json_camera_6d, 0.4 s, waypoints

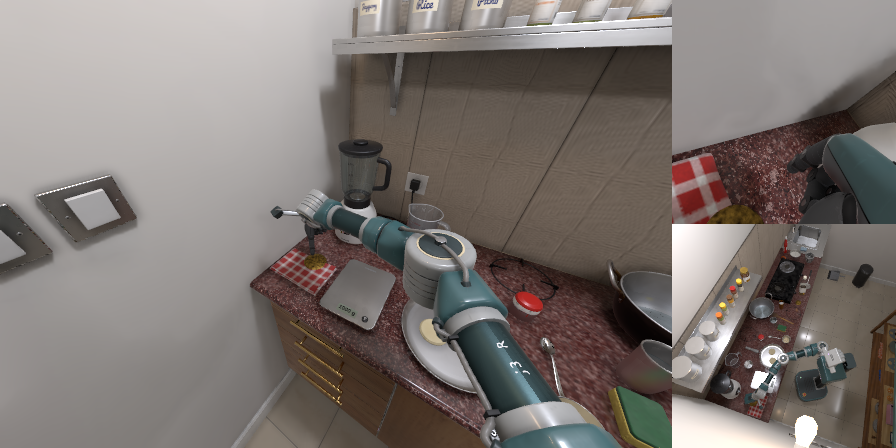R -77 55 765, -2 81 59, -3 -59 81, 65, tips 15 -8 124, 15 101 125, 6 44 75, -10 40 66, -22 39 60. Base. Head 5 35. Camera 1430, 0 -82 -58
{"arm": {"position": [-0.077, 0.055, 0.765], "rotation": [-0.999, -0.002, -0.039, -0.030, -0.589, 0.808], "gripper": 0.065, "thumb": [0.015, -0.008, 0.124], "index": [0.015, 0.101, 0.125], "middle": [0.006, 0.044, 0.075], "ring": [-0.010, 0.040, 0.066], "little": [-0.022, 0.039, 0.060]}, "base": [0.000, 0.000, 0.000], "head": [0.087, 0.611]}

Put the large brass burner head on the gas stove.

{"arm": {"position": [-0.073, 0.133, 0.801], "rotation": [-0.999, -0.042, 0.016, 0.038, -0.593, 0.804], "gripper": 0.066, "thumb": [0.015, -0.008, 0.124], "index": [0.015, 0.101, 0.125], "middle": [0.006, 0.044, 0.075], "ring": [-0.010, 0.040, 0.066], "little": [-0.021, 0.039, 0.060]}, "base": [0.000, 0.000, 0.000], "head": [0.084, 0.611]}
